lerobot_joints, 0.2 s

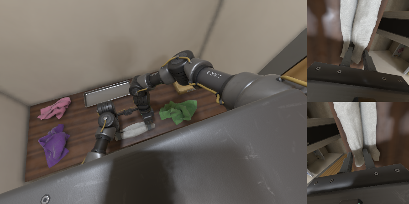R joints 61 2 -116 64 -65 8 65, 353 -79 31, -44 1 -90, 90 -1 -44, 30. L joints 10 -7 -25 76 23 -113 92, 356 103 31, -44 1 -90, -90 1 44, 30. Torso joints 944. Base. Camera 111 -22 820, 43 -16 -89, -34 -94 0
{"right_j1.pos": 60.5, "right_j2.pos": 2.3, "right_j3.pos": -115.6, "right_j4.pos": 64.4, "right_j5.pos": -64.9, "right_j6.pos": 8.0, "right_j7.pos": 65.2, "right_grip.pos": 27, "left_j1.pos": 9.7, "left_j2.pos": -6.6, "left_j3.pos": -24.6, "left_j4.pos": 75.6, "left_j5.pos": 23.2, "left_j6.pos": -112.6, "left_j7.pos": 91.6, "left_grip.pos": 27, "t1.pos": 944.3, "forward.pos": 0.0, "left.pos": 0.0, "turn_left.pos": 0.0}

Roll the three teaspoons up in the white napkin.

{"right_j1.pos": 61.2, "right_j2.pos": 2.8, "right_j3.pos": -115.2, "right_j4.pos": 65.9, "right_j5.pos": -64.7, "right_j6.pos": 6.4, "right_j7.pos": 66.0, "right_grip.pos": 27, "left_j1.pos": 9.9, "left_j2.pos": -6.4, "left_j3.pos": -24.9, "left_j4.pos": 76.5, "left_j5.pos": 23.3, "left_j6.pos": -112.0, "left_j7.pos": 91.8, "left_grip.pos": 27, "t1.pos": 944.3, "forward.pos": 0.0, "left.pos": 0.0, "turn_left.pos": 0.0}
